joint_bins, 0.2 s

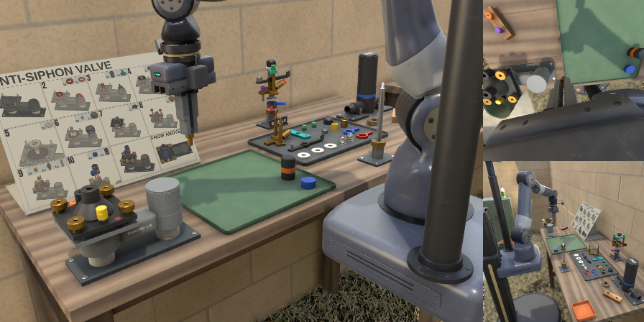R joints -46 24 85 -1 71 36, 360 307 187, 0 -1 -100, 18 -98 1, 6. Torso joints 502. Base. Camera -346 723 443, 74 -56 -37, -62 -79 -4

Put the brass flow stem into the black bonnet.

111 143 103 128 138 145 0 128 128 128 128
